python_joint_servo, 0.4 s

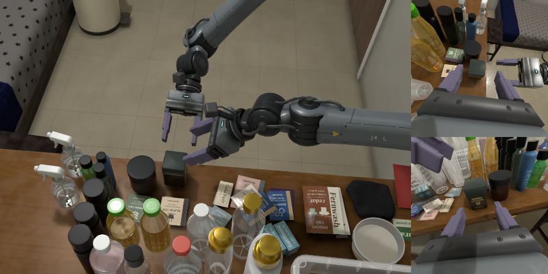R joints -9 -9 17 62 -62 -10 140, 368 -24 60, 52 78 -34, 83 -56 0, 66. L joints -13 31 -42 111 3 -35 -161, 369 73 156, 61 -41 -68, -56 -83 0, 73. Torso joints 585. Base. Camera 603 625 1000, -25 -54 -80, -91 41 1
right.servo_j([-0.163, -0.154, 0.292, 1.086, -1.076, -0.170, 2.448])
right.gripper.move(0.066)
left.servo_j([-0.230, 0.549, -0.729, 1.941, 0.046, -0.606, -2.818])
left.gripper.move(0.073)
torso.move(0.585)
base.move(0.000, 0.000, 0.000)

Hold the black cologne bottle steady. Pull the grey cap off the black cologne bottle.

right.servo_j([-0.143, -0.160, 0.282, 1.049, -1.056, -0.164, 2.429])
left.servo_j([-0.193, 0.551, -0.764, 1.900, 0.057, -0.588, -2.798])
